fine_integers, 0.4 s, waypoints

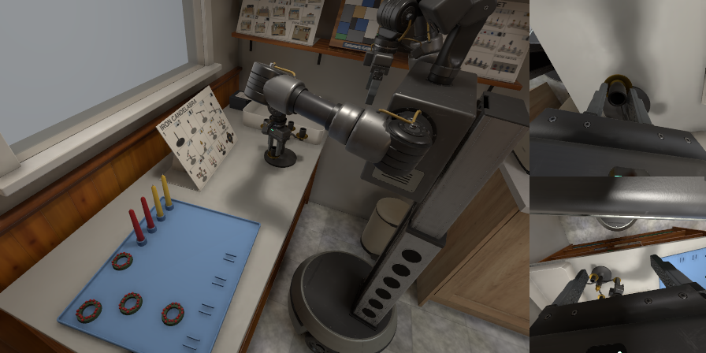R 210 14 462, 0 0 -100, -26 97 0, 110. L 508 20 122, 0 0 -100, 97 -26 0, 36. Base. Camera 73 863 766, 37 -67 -64, -84 -54 8
20980,1431,46192,-4111,31121,7,11000,50840,2024,12228,24920,19107,26,3605,0,0,0

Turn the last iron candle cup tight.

20982,1507,46249,-4110,31119,8,11000,50829,1998,12304,14947,27622,47,3605,-1,0,3
